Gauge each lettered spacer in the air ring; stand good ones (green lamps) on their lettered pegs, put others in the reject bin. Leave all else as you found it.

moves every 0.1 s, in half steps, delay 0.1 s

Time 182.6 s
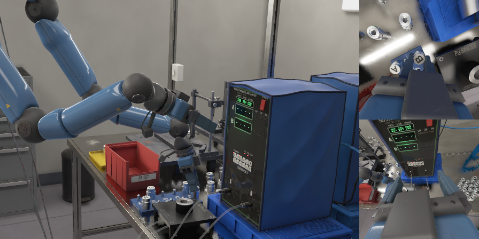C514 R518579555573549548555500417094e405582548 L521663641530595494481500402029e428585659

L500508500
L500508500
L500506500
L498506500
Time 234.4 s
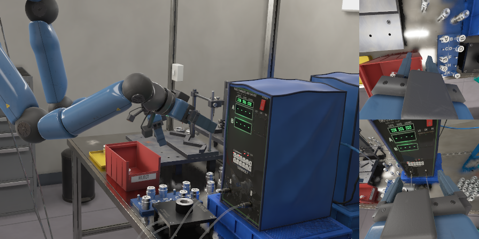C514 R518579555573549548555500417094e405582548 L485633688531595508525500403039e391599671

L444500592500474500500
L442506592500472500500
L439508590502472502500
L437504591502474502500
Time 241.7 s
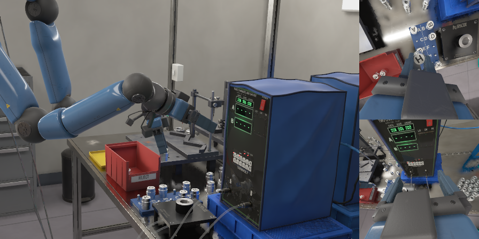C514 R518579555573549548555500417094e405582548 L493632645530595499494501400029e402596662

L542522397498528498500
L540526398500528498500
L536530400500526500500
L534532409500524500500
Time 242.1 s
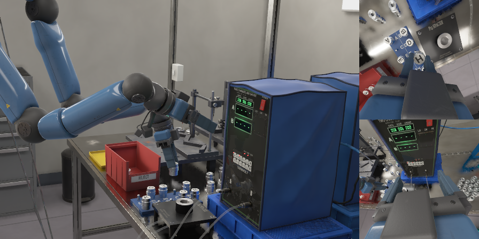C514 R518579555573549548555500417094e405582548 L502638622529595492473501404029e412592655

L530530420498522498500
L525526433498518498500
L518522449500514500500
L513518463500512500500
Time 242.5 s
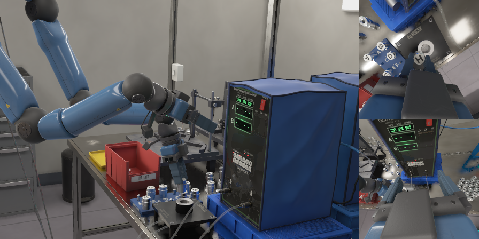C514 R518579555573549548555500417094e405582548 L508644606528595488459500409029e421586648

L509512476498508498500
L505504487
L501500496500502500500
hold
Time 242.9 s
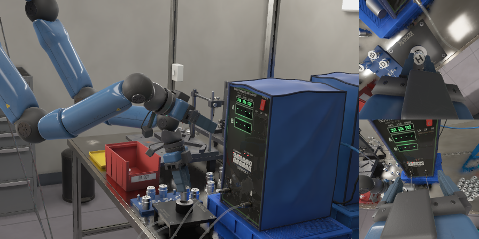C514 R518579555573549548555500417094e405582548 L510647602527595486455500411029e423585646

hold
hold
L500502500
L500506500
L500508500
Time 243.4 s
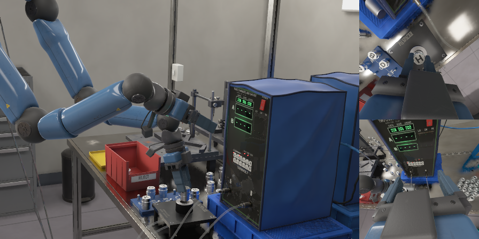C514 R518579555573549548555500417094e405582548 L510648602527595486454500411029e423585646

L500508500
L500508500
L500506500
L500506500
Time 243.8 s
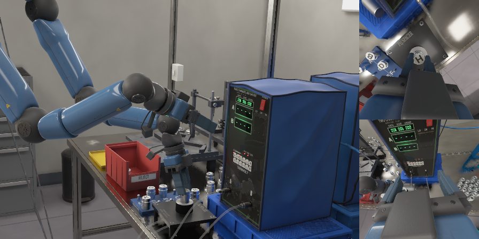C514 R518579555573549548555500417094e405582548 L510650602527595486454500411029e423584646

L500508500
L500508500
L500506500
L500510500
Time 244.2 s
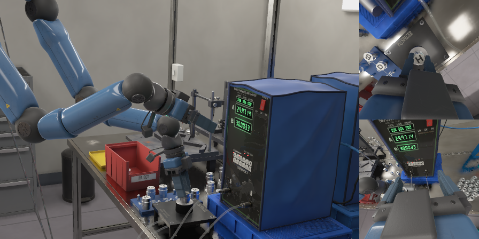C514 R518579555573549548555500417094e405582548 L510652602527595486454500411029e424584645

L500512500
hold
L500502500
hold
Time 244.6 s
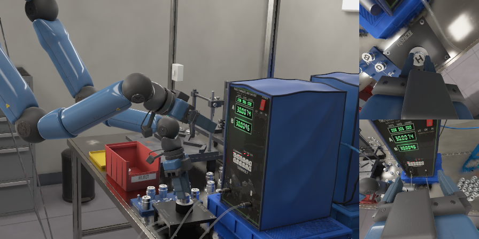C514 R518579555573549548555500417094e405582548 L510653602527595486454500411029e424584645

hold
hold
hold
hold
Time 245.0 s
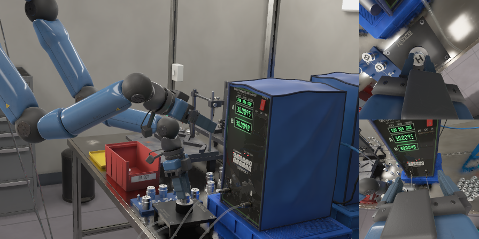C514 R518579555573549548555500417094e405582548 L510653602527595486454500411029e424584645

hold
hold
hold
hold
L500482500
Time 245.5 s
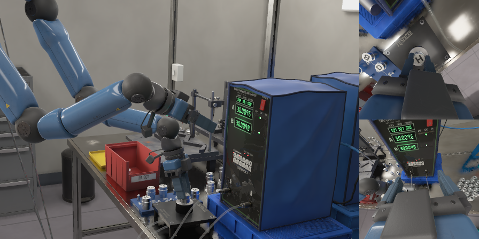C514 R518579555573549548555500417094e405582548 L510653602527595486454500411029e424584645

L498462502
L489446515500498500500
L474448532500496498500
L454474553500492498500
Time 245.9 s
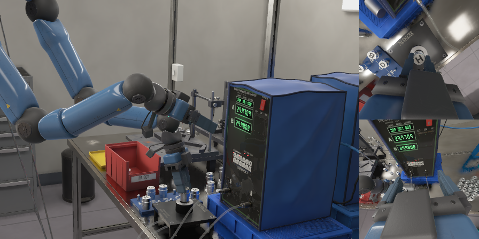C514 R519579555573549548555500417094e405582548 L508645604527595486455500411029e419587648

L441506568500488500500
L439534568500486500500
L445548561500486500500
L455550548500486500500
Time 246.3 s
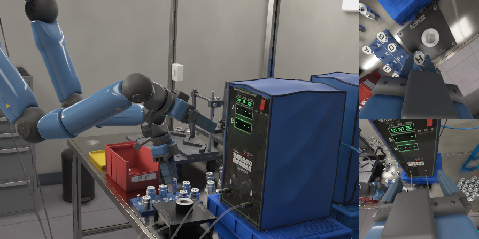C514 R518579555573549548555500417094e405582548 L496648618529595488463500407029e404595657

L463544536500488500500
L471534529502492502500
L480522521502494502500
L488510511500496500500
